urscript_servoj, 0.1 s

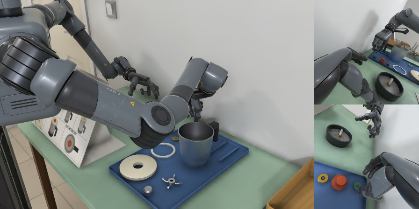R joints 49 24 -44 79 77 -73 -48, 584 20 70, 0 -1 -100, -6 100 -1, 32, tips 17 22 124, 26 71 125, 6 71 124, -13 41 66. L joints 57 86 -112 98 26 47 94, 456 250 82, -28 -79 -55, -92 38 -9, 96, tips 17 13 122, 29 -106 123, 6 -107 125, -13 -40 67. Torso joints 677. Base. Camera 140 -845 618, 29 84 -45, 94 -35 -4
servoj([0.8533, 0.4130, -0.7719, 1.3724, 1.3460, -1.2688, -0.8374]) # right
rq_move(170) # right
set_thumb([0.017, 0.022, 0.124]) # right
set_index([0.026, 0.071, 0.125]) # right
set_middle([0.006, 0.071, 0.124]) # right
set_ring([-0.013, 0.041, 0.066]) # right
servoj([0.9981, 1.4979, -1.9548, 1.7146, 0.4589, 0.8243, 1.6372]) # left
rq_move(0) # left
set_thumb([0.017, 0.013, 0.122]) # left
set_index([0.029, -0.106, 0.123]) # left
set_middle([0.006, -0.107, 0.125]) # left
set_ring([-0.013, -0.040, 0.067]) # left
set_torso([0.677])
set_base([0.000, 0.000, 0.0000])

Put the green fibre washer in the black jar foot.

servoj([0.9123, 0.3678, -0.7800, 1.2346, 1.4355, -1.3434, -1.0642]) # right
rq_move(165) # right
set_thumb([0.017, 0.023, 0.123]) # right
set_index([0.026, 0.072, 0.125]) # right
set_middle([0.006, 0.072, 0.125]) # right
set_ring([-0.013, 0.040, 0.067]) # right
servoj([0.9841, 1.4748, -1.9574, 1.7100, 0.4854, 0.8075, 1.6001]) # left
set_index([0.029, -0.106, 0.124]) # left
set_torso([0.675])
set_base([0.000, 0.000, -0.0001])
